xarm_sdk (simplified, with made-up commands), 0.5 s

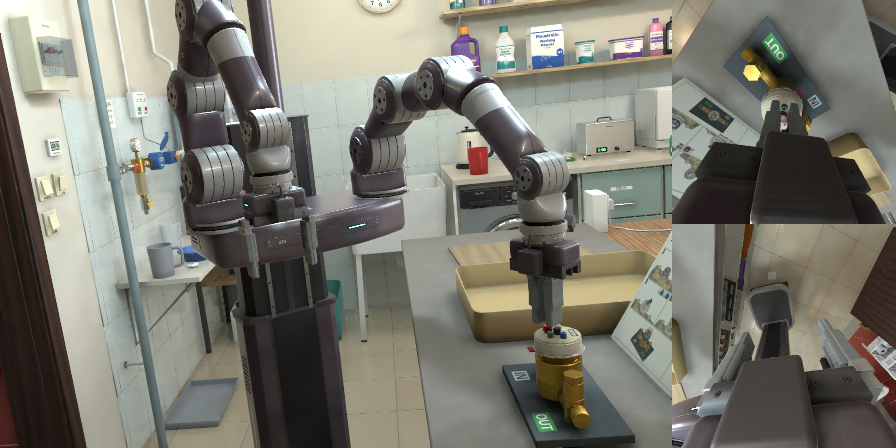R 311 -161 1132, 0 0 -100, 0 -100 0, 94. L 571 168 1023, 0 -1 -100, -99 -17 0, 14. Base. Camera 1275 -517 1394, -88 42 -20, 45 89 -11
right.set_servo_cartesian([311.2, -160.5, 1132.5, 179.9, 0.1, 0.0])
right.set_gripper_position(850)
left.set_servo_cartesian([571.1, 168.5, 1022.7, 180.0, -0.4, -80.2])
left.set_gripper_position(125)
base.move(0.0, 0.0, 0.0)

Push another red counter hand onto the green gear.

right.set_servo_cartesian([311.0, -160.4, 1132.6, 179.9, 0.1, 0.0])
left.set_servo_cartesian([569.4, 168.4, 1017.6, 181.4, -0.6, -80.2])
left.set_gripper_position(62)
base.move(0.2, 0.0, 0.0)
